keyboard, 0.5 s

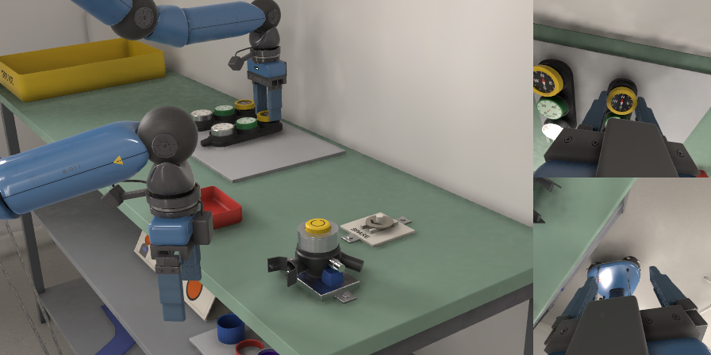R -135 519 875, 0 100 0, -11 0 -99, 94. L -17 508 1645, 0 100 0, 52 0 -86, 51. Base. Camera 564, -2 38 93, 100 4 0

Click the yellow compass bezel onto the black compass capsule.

L> f7 z10
